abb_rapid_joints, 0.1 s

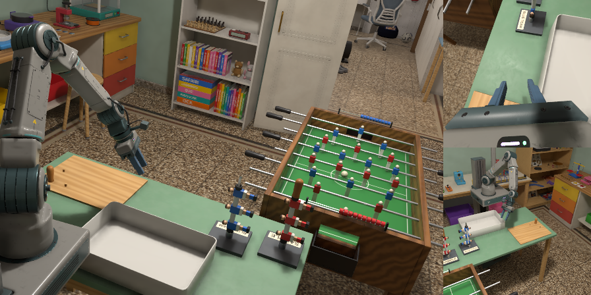R joints -28 39 -37 114 -18 26 -87, 547 -118 196, 12 -50 -86, -98 -22 -1, 44. Torso joints 576. Base. Camera -711 -593 1011, 87 14 -46, 24 -96 15
MoveAbsJ [-27.9,39.1,-36.5,114.2,-17.9,25.8,-87.2], vmax, fine, tool0;
g_MoveTo 44.3;
Set_torso [575.9];
Set_base [0.0,0.0,0.0];

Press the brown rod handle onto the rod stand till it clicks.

MoveAbsJ [-30.6,40.3,-32.8,112.0,-14.9,29.6,-83.5], vmax, fine, tool0;
